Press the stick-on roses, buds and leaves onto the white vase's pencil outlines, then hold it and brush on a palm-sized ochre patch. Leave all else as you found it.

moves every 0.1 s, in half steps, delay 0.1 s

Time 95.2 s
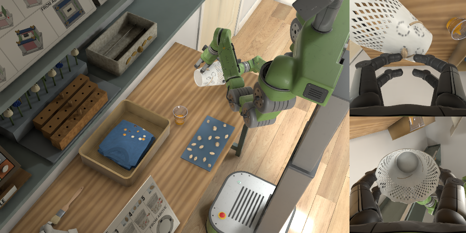C552 R571864606411486457545468417112t518435647i518563647m482564647r482438647e639827572 L548847600474594521440502420021t518518631i518481631m482482630r482518631e582809515

Ri501457501m501460501r501537501
Ri501457501m501460501r501537501 Li500502500
Ri501457501m501460501r501537501 Li500502499
Ri501457501m501460501r501537501 Li500503499
Ri501457501m501460501r501537501 L502498496
Ri501457501m501460501r501537501
Ri501456501m501460501r501537501
Ri501456501m501460501r501537501 L500496497
Ri501456501m501460501r501537501 Li500503499
Ri501457501m501460501r501537501 Li500504498
Ri501457501m501460501r501537501
Ri501457501m501460501r501537501 L502498499
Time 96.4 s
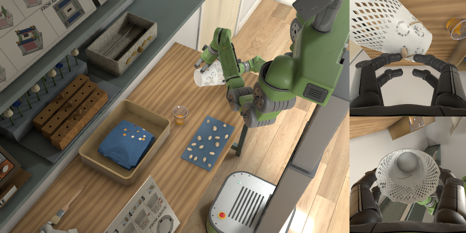C552 R571864606411486457545468417112t518435647i518563647m482564647r482438647e639827572 L548846600474594521440501420020t518518631i518482631m482482630r482518631e582809515

Ri501457501m501460501r501537501 L504500499i500499500
Ri501457501m501460501r501537501 Li500498501
Ri501457501m501460501r501537501
Ri501457501m501460501r501537501 L499498496
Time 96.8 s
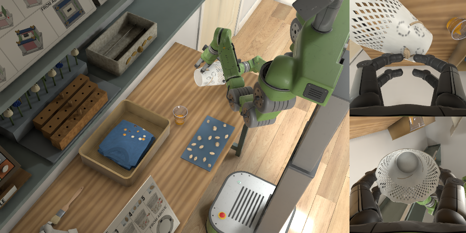C552 R571864607411486457545468417112t518435647i518563647m482564647r482438647e639827572 L549847600474594521440501420019t518518631i518483630m482482630r482518631e582809515

Ri501457501m501460501r501537501 L498498494
Ri501457501m501460501r501537501
Ri501457501m501460501r501537501
Ri501457501m501460501r501537501
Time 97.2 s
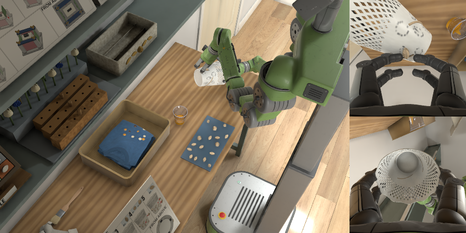C552 R571864606411486457545468417112t518435647i518563647m482564647r482438647e639827572 L548847600474594521440502420019t518518631i518483630m482482630r482518631e582809514

Ri501457501m501460501r501537501
Ri501457501m501460501r501537501
Ri501457501m501460501r501537501
Ri501457501m501460501r501537501
Ri501457501m501460501r501537501
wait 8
L502492496
L503488497
L503488497503492500500
L503492497506484500500
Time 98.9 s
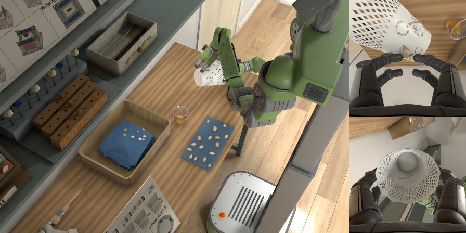C552 R571864606411486457545468417112t518435647i518563647m482564647r482438647e639827572 L548846600474594521440502420020t518518631i518483630m482482630r482518631e582809515

L503500495506484500500
L503504495504486502500
L502506496
L502506496
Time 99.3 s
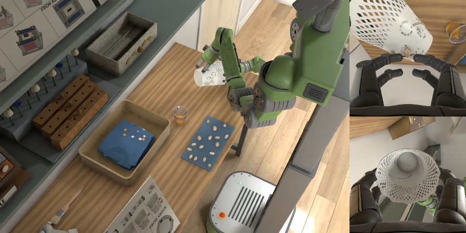C552 R571864606411486457545468417112t518435647i518563647m482564647r482438647e639827572 L549845600471593521449504414020t518518631i518483630m482482630r482518631e583810514

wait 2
L500498497
hold
Lt500497500i500503500m500502500r500497500
L500500497t500495500i500505500m500505500r500495500
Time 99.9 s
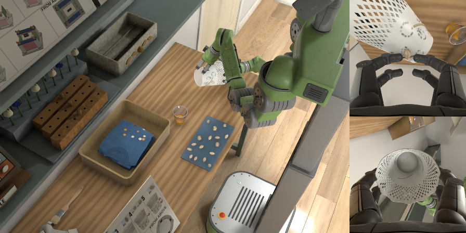C552 R571864606411486457545468417112t518435647i518563647m482564647r482438647e639827572 L549846600471593521449504414020t518518631i518483630m482482630r482518631e583810514

Lr500495500
Lt500496500i500505500m500505500r500495500
Lt500497500i500505500m500505500r500495500
L502496496t500497500i500505500m500505500r500495500
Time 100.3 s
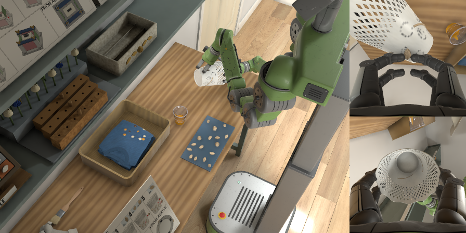C552 R571864606411486457545468417112t518435647i518563647m482564647r482438647e639827572 L549847600471593521449504414008t518512631i518488631m482488630r482512631e583810514

Lt501501500i500500499m500505501r500495500
Li500500499m500505500r500494499
Lt500499499i500502499m500502500r500498500
Lt500495498i500506498m500503497r500496497
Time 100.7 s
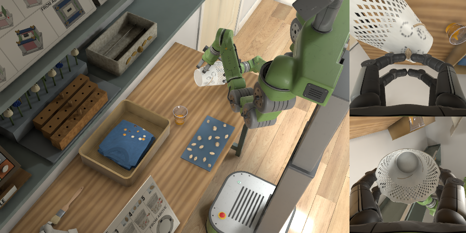C552 R571864606411486457545468417112t518435647i518563647m482564647r482438647e639827572 L549846600471593521449504414008t519513631i518489630m482493631r482507631e583810514

Lt500492496i500511495m500508494r500492494
Lt500490494i500514492m500511492r500489492
Lm500510494
Lr500490494
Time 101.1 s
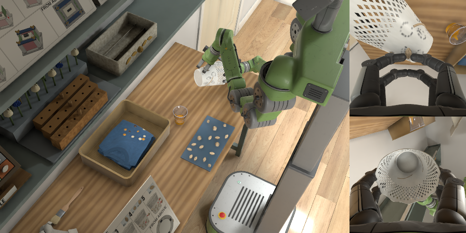C552 R571864606411486457545468417112t518435647i518563647m482564647r482438647e639827572 L549846600471593521449504414008t519512632i518489631m482494629r482506629e583810514

L500494497
L500490497
L500486497
L502488496
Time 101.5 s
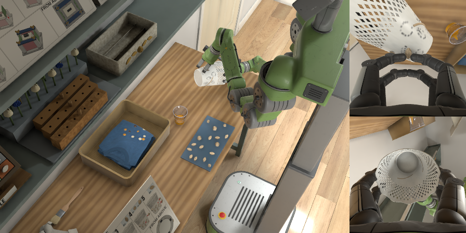C552 R571864606411486457545468417112t518435647i518563647m482564647r482438647e639827572 L549845600471593521449504414007t518512632i518489631m482494629r482506629e583809514

L502492496
hold
hold
L505500506497512500500
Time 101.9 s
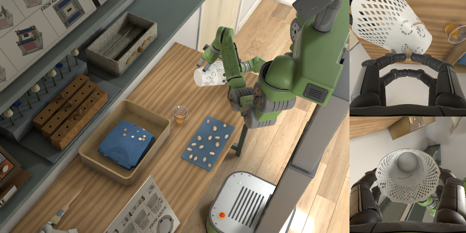C552 R571864606411486457545468417112t518435647i518563647m482564647r482438647e639827572 L549844600471593521449504414007t518512632i518489631m482494629r482506629e583809514

L509502514493522498500
L509504511496518498500
L505506503
L503508497
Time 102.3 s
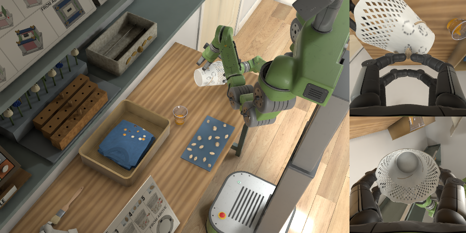C552 R571864607411486457545468417112t518435647i518563647m482564647r482438647e639827572 L550845602474594521440502420007t518512632i518489631m482494629r482506629e583808516

L502506496500500500500
hold
hold
hold
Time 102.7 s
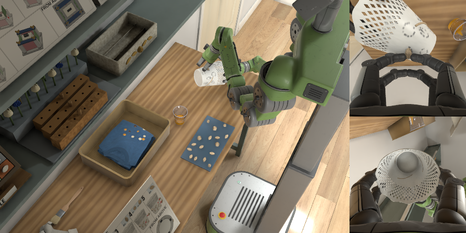C552 R571864606411486457545468417112t518435647i518563647m482564647r482438647e639827572 L550846602474594521440502420008t518512632i518489631m482494629r482506629e583808516

L500498497t500495497i500508496m500505497r500495497
L500496497t500500499i500501500m500501500r500499500
Lt500501500i500499500m500499500r500501500
L499496496t500502500i500498500m500498500r500502500
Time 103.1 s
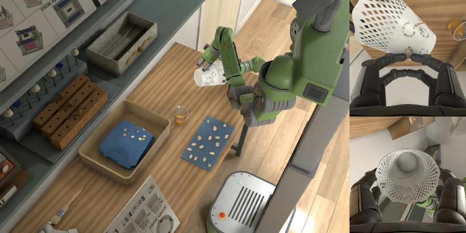C552 R571864607411486457545468417112t518435647i518563647m482564647r482438647e639827572 L550846602474594521440502420008t518512632i518489631m482494629r482506630e583808516

L499492496t500503500i500497500m500498500r500502500
L498486494t500506499i500493499m500491500r500509500
L492490488m500491500r500510500
L487496482m500492501r500509501
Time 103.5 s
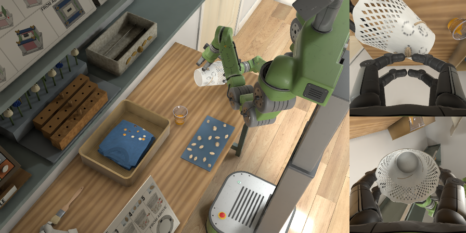C552 R571864606411486457545468417112t518435647i518563647m482564647r482438647e639827572 L550845602474594521440502420014t518516631i518486631m482490630r482509630e583808516

L489504483t500501500
L494504492t500499500
L499508496t500499500
L502508499
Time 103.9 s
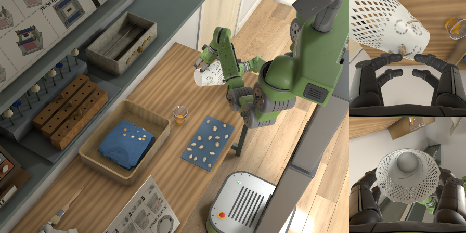C552 R571864606411486457545468417112t518435647i518563647m482564647r482438647e639827572 L547845599474594521440502420021t518518631i518482630m482482631r482518631e582809514

hold
Li500500501
L502492496
L503486497
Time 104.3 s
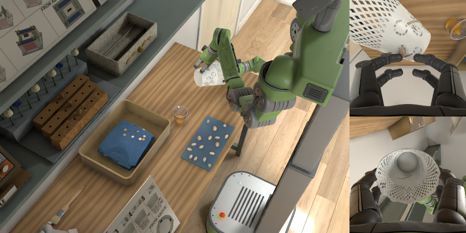C552 R571864607411486457545468417112t518435647i518563647m482564647r482438647e639827572 L548846600474594521440502420020t518518631i518482630m482482631r482518631e582809514

L508490504
L514498507
L510506505
L503508500
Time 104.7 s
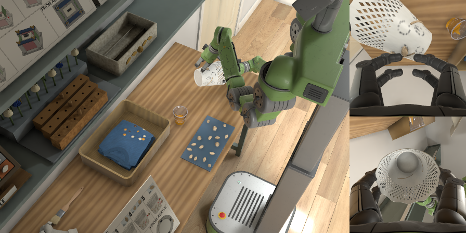C552 R571864606411486457545468417112t518435647i518563647m482564647r482438647e639827572 L549845601474594521440502420021t518518631i518482631m482482631r482518631e583808515

L500506497
L500502494
hold
hold
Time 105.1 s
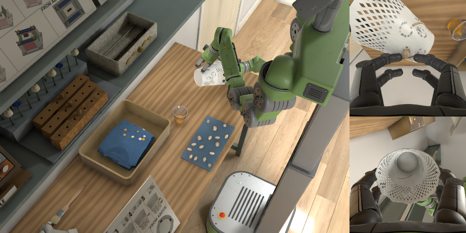C552 R571864607411486457545468417112t518435647i518563647m482564647r482438647e639827572 L549847601474594521440502420021t518518631i518482631m482482631r482518631e583809515

hold
L499498496
L496498493
L496498493
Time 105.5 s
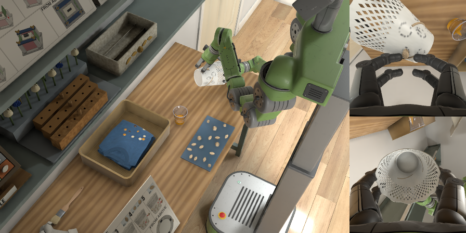C552 R571864607411486457545468417112t518435647i518563647m482564647r482438647e639827572 L549847600474594521440502420021t518518631i518482631m482482631r482518631e583809515

L498498494
hold
Li500501499
hold
Li500502499
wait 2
L500498494
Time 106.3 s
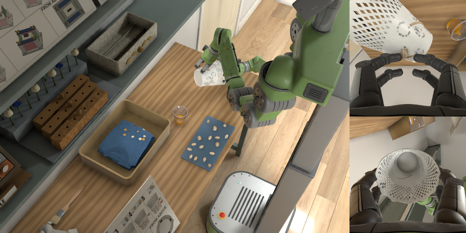C552 R571864606411486457545468417112t518435647i518563647m482564647r482438647e639827572 L549847600474594521440502420021t518518631i518481631m482482631r482518631e582809514

hold
Li500503499
L500496497
Li500503498
hold
L502500499i500504498
L503500500
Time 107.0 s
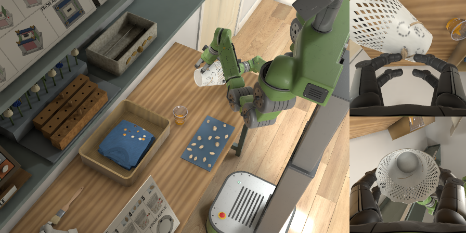C552 R571864606411486457545468417112t518435647i518563647m482564647r482438647e639827572 L548846600474594521441502420021t518518631i518481631m482482631r482518631e582809514

hold
hold
L500498494
L499498493
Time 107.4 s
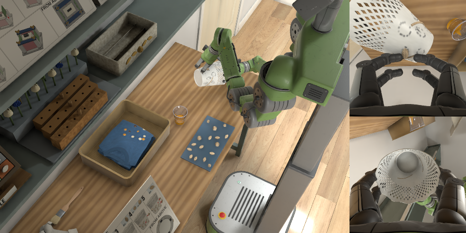C552 R571864606411486457545468417112t518435647i518564647m482564647r482438647e639827572 L549847600474594521440502420020t518518631i518482630m482482631r482518631e583809515

hold
hold
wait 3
L502498499t500506500i500497499m500494500r500506500
L504496502t500507500i500494499m500493500r500507500
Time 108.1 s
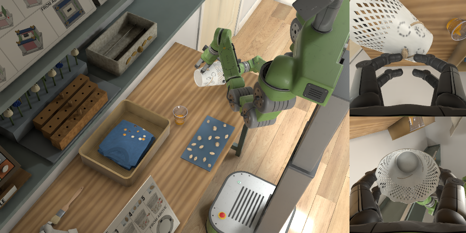C552 R571864606411486457545469417112t518435647i518563647m482564647r482438647e639827572 L549847600474594521441502420021t518518631i518482631m482482631r482518631e583809514

L504490502i500493499
L503480497i500495500
L500468484i500498501e499500498
L496464467m500499500e498508486
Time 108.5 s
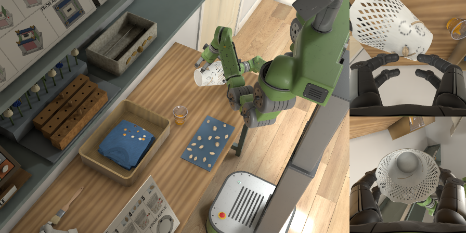C552 R571864607411486457545468417112t518435647i518563647m482564647r482438647e639827572 L549844601474594521440502420034t518525630i518475630m482476631r482525631e583808515

L486478431501500502500e501524455
L478500400e503538426
R500496497492500496500 L475530387e507548410
R502498496482498491500 L476554392498502501500e509550409
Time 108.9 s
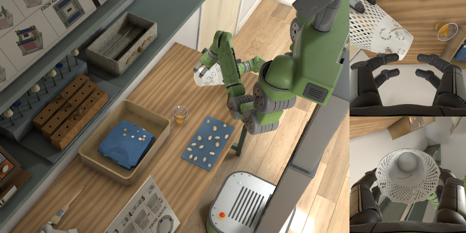C552 R571864607411486457545468417112t518435647i518563647m482564647r482438647e639827572 L546842586473594522440502420034t518525631i518475631m482475631r482525631e583813506

R500498497474496488500 L484578404497504500500
R500498497470496486500 L493592414496504501500
R500498500470496486500 L506600430496506501500
R502498499475496489500 L517606443
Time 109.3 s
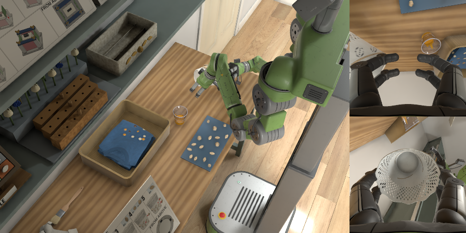C552 R571864606411486457543449426112t518435647i518563647m482564647r482437647e639826572 L543858567474594522438501421034t518525631i518475631m482475631r482525631e586822488

R502498499485498494500 L532610457500506500500
L541610471500506500500
R500498497500500500500 L544608481500506500500
L542598488501504502500
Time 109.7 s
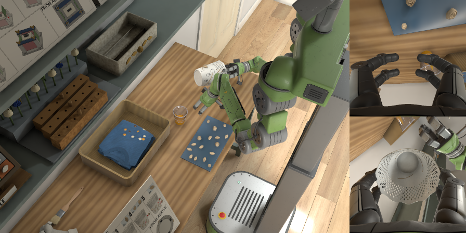C552 R571864607411486458542441431112t518435647i518563647m482564647r482437647e639826573 L550883560475594522435500424034t518525631i518475631m482475631r482525631e592828473

R500498497 L530574493
L516546497
L504522499
L503510497
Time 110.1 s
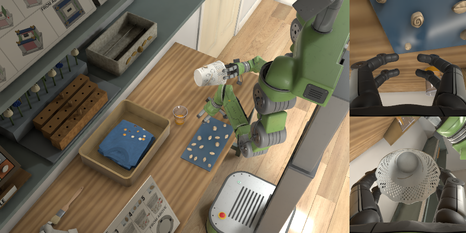C552 R571864607411486457542441431112t518435647i518563647m482564647r482437647e639826572 L554894559474594522434500425034t518525631i518475631m482475631r482525631e593830471

hold
hold
hold
L500508497t500497500i500503500m500503500r500497500
L500520497t500495500i500505500m500505500r500495500
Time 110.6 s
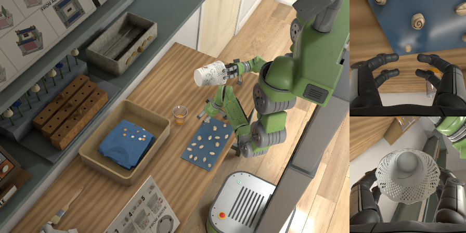C552 R571864606411486457542441431112t518435647i518563647m482564647r482437647e639826572 L555895559474594523434500425033t518524631i518476631m482475631r482524631e593830471

L500524497t500495500i500505500m500505500r500495500
L500518497i500505500m500505500r500495500
L500510497t500498500i500505500m500505500r500495500
L500506497t500498500i500505500m500505500r500495500
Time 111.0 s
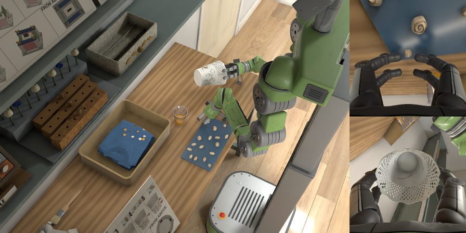C552 R571864607411486457542441431112t518435647i518563647m482564647r482437647e639826572 L554899559474594523434500425022t518519631i518482631m482482631r482518631e593830472

Lt500497500i500505500m500505500r500495500
Lt500497500i500505500m500505500r500495500
Lt500496500i500505500m500505500r500495500
Lt500496500i500505500m500505500r500495500
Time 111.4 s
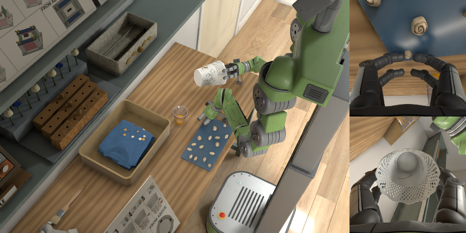C552 R571864607411486457542441431112t518435647i518563647m482564647r482437647e639826572 L554900559474594523434500425013t518516631i518488631m482487631r482513631e592830472

Lt500496500i500505500m500505500r500495500
Rt500529503i501457501m501461501 Lt500499500i500502500m500505500r500495500
Lt500501500i500500499m500505500r500495500
Lt500498499i500504498m500502499r500498499
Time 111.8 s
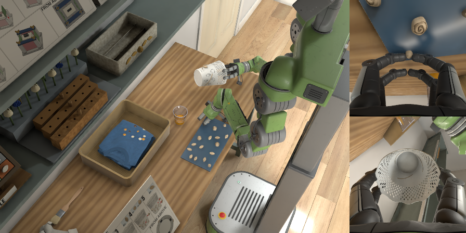C552 R571864607411486457542441431112t519435647i518563647m482564647r482438647e639826572 L554900559474594523434500425010t518515631i518489631m482493631r482507631e592830472

Lt500495497i500508496m500505496r500495496
Lt500492495i500512493m500509493r500491493
Lt500491495i500513492m500510493r500490493
L500498497t500490495i500515492m500510494r500490494
L500496497
L500494497
L502490499i500515491
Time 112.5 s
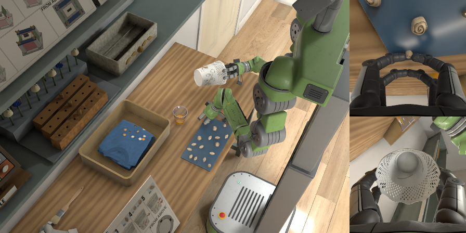C552 R571864607411486457542441431112t519435647i518563647m482564647r482438647e639826572 L554900559474594523434500425009t518514632i518489632m482494629r482506629e593830472

L499480498
L496454498500504500500
L488426502502508499500
L480402507502512496500
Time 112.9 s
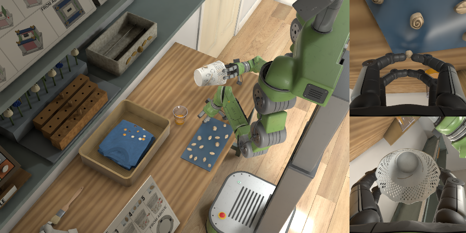C552 R571864606411486457542441431112t519435647i518563647m482564647r482438647e639826572 L553891559475594524432500427009t518514632i518489632m482494629r482506629e593829471

L471392512502516496500
L469386519502520496500
L471386525502520499500
L477386535500520500500
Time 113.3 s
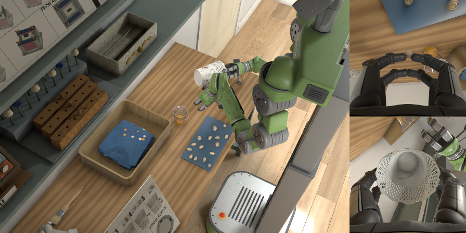C552 R571864607411486457542441431112t519435647i518563647m482564647r482438647e639826573 L548869563481594528423503436009t518514632i518489632m482494629r482506629e590826477

L485390544501520502500e471476564
L491398557501518502500e470472576
L495406572501516502500e467464585
L500420587500516503500e470458594
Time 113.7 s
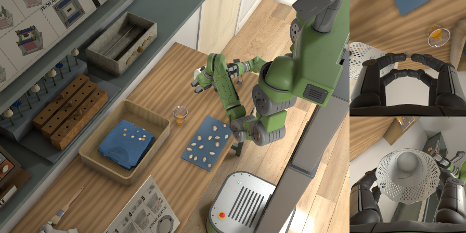C552 R571864606411486457542441431112t519435647i518563647m482564647r482438647e639826572 L545848575484594531416503446009t518514632i518489632m482494629r482506629e583820491

L505436595498514501500
L505464598498512501500
L505488593500510500500
L503512563
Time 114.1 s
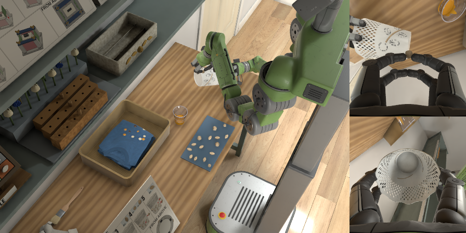C552 R571864607411486457542441431112t519435647i518563647m482564647r482438647e639826572 L546839593485594531411501454009t518514632i518489632m482494629r482506629e579813506

L503520529503504500500
L502518506
L502508499
hold
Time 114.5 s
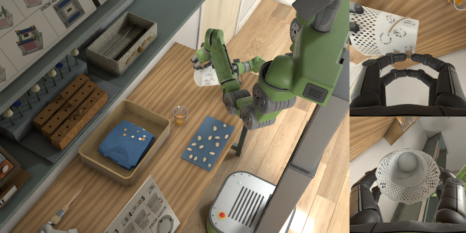C552 R571864606411486457542441431112t519435647i518563647m482564647r482438647e639826572 L546843600486594532410502456009t518514632i518489632m482494629r482506629e578811511

hold
Rt499529503i501457501m501461501r501536501 L500500497
hold
hold
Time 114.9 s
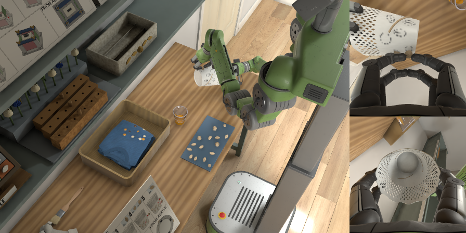C552 R571864607411486457542441431112t519435647i518563647m482564647r482438647e639826572 L546843600486594532410502456009t518514632i518489632m482494629r482506629e578811511

hold
hold
L500498494
hold
hold
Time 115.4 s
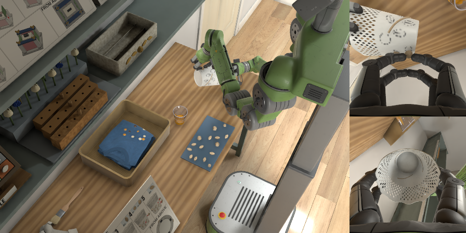C552 R571864607411486457542441431112t518435647i518563647m482564647r482438647e639826572 L546843600486594532410502456009t518514632i518489632m482494629r482506629e578811511

hold
Ri501457501m501461501r501536501 L503508497
Ri501457501m501461501r501536501 L503516497497500500500
Ri501457501m501461501r501536501 L503518497
Ri501457501m501461501r501536501 L502508499500500500500
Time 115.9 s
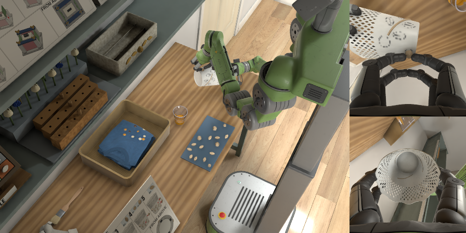C552 R571864607411486457542441431112t518435647i518563647m482564647r482438647e639826572 L546846600486594530410501456009t518514632i518489632m482494629r482506629e579812511

Ri501457501m501461501r501536501 L500504497
Ri501457501m501461501r501536501
Ri501457501m501461501r501536501
Ri501457501m501461501r501536501
Ri501457501m501461501r501536501 Lt500493496i500512493m500508496r500492496
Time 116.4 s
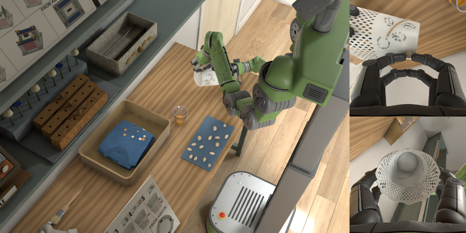C552 R571864607411486457542441431112t518435647i518563647m482564647r482438647e639826572 L546846600486594531410502456009t518514632i518489632m482494629r482506629e579812511

Ri501457501m501461501r501536501 Lt500498499i500504498m500503499r500497499
Ri501457501m501461501r501536501 L500496497t500501500i500499500m500499500r500501500
Ri501457501m501461501r501536501 Lt500502500
Ri501457501m501461501r501536501 L499496496t500502500i500497500m500498500r500502500
Ri501457501m501461501r501536501 L497488497t500504500i500495500m500494500r500507500
